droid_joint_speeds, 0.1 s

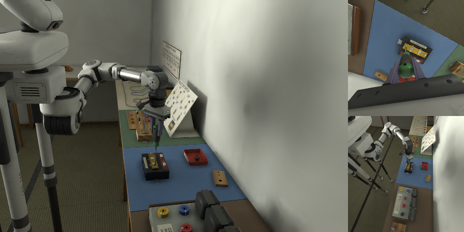R joints -84 106 76 126 69 91 93, 591 109 229, 1 -1 -100, -67 74 -1, 31. Torso joints 665. Base. Camera 491 -907 709, 16 92 -37, 99 -14 7

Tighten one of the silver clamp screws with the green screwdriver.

[-0.11, 0.11, 0.03, 0.09, -0.03, -0.16, -1.75, 0.80, 0.004, 0.000, 0.000, 0.00]
